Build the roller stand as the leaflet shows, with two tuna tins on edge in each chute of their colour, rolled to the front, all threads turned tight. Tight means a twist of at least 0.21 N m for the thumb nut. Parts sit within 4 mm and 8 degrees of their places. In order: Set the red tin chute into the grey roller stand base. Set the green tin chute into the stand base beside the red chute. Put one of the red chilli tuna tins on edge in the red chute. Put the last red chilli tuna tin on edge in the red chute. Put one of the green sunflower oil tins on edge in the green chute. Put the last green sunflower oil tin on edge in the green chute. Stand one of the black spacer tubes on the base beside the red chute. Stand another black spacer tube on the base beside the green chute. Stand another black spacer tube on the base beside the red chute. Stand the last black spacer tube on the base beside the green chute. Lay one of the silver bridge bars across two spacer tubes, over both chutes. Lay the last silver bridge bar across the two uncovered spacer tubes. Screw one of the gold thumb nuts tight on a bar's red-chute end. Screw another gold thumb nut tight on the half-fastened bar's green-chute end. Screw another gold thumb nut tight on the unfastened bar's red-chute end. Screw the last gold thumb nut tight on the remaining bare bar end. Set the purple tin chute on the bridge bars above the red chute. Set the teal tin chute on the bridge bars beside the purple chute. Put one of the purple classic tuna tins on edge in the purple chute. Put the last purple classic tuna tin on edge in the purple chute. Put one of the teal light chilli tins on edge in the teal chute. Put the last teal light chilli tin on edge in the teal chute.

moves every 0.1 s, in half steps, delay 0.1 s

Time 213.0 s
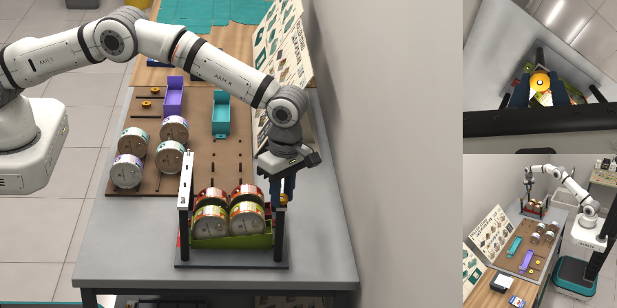C532 R521716543499600500412500452027e438635576

R500500502500608500500
R500500502498608500500
R500500502498608500500
R500500502500608500500
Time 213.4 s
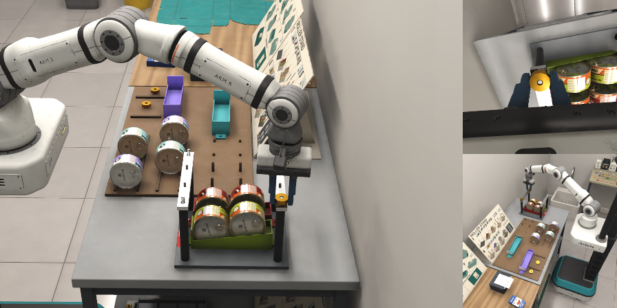C532 R521716543499600500404499530027e438635577

R500500502500608500500
R500500502500608500500
R500500502500606500500
R500500502500606500500
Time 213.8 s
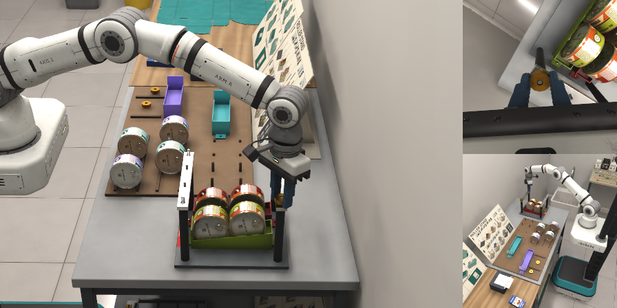C532 R521716543499600500455499589027e438635576

R500500502500608500500
R500500502498608500500
R500500502498608500500
R500500502500606500500
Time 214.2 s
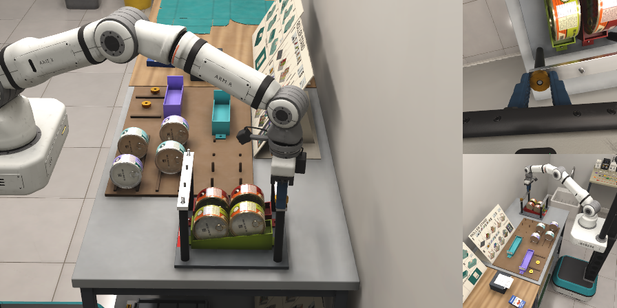C532 R521716543499600500533500594027e438635576

R500500502500606500500
R500500502500608500500
R500500502500608500500
R500500502500606500500
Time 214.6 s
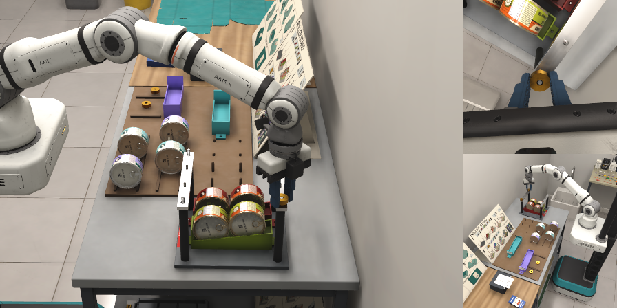C532 R521716543499600501591500542027e438635576

R500500502498606500500
R500500502498606500500
R500500502500606500500
R500500502500606500500
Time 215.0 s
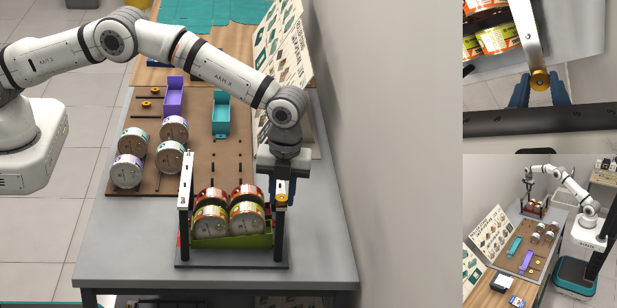C532 R521716543499600500593501465027e438635576

R500500502500608500500
R500500502500608500500
R500500502500606500500
R500500502500606500500
